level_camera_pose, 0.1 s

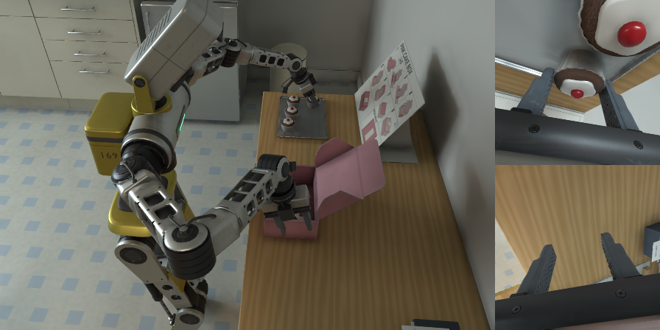R 114 907 745, 31 95 -2, 95 -31 -7, 57. L 267 1106 1579, 50 87 6, -13 0 99, 56. Base. Camera 1140, -1 68 73, 100 1 0
R528727436531595498595469493057 L567777645550587506487500599056 B500500500

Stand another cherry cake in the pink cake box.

L566767643550587506487500599052
